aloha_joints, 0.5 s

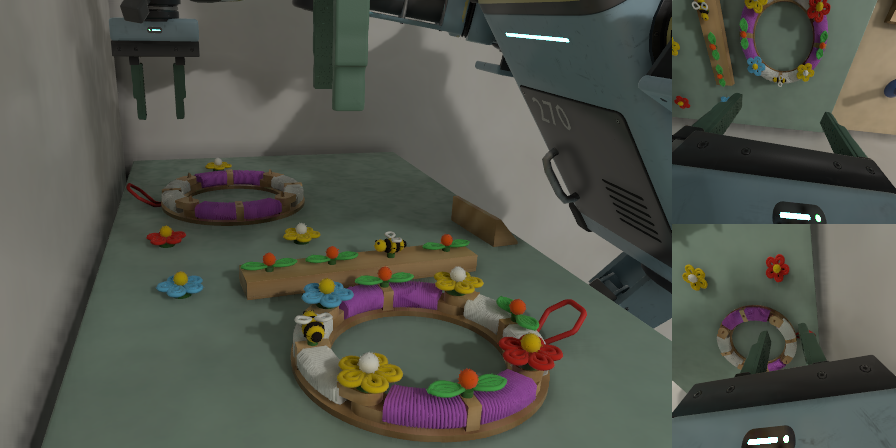R joints 132 16 -93 58 -82 95 -54, 649 -135 172, 0 0 -100, 99 11 0, 40. L joints 152 55 -98 109 112 -100 55, 462 277 255, 0 0 -100, 0 100 0, 110. Torso joints 323. Base. Camera 525 731 305, -13 -93 -33, -99 14 2
[2.656, 0.959, -1.702, 1.909, 1.948, -1.747, 0.965, 1.00, 2.309, 0.288, -1.619, 1.020, -1.435, 1.653, -0.944, 0.36, 0.323, 0.000, 0.000, 0.000]

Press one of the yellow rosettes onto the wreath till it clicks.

[2.656, 0.957, -1.702, 1.909, 1.948, -1.747, 0.967, 1.00, 2.309, 0.290, -1.618, 1.021, -1.435, 1.652, -0.944, 0.36, 0.323, -0.003, 0.062, 0.000]
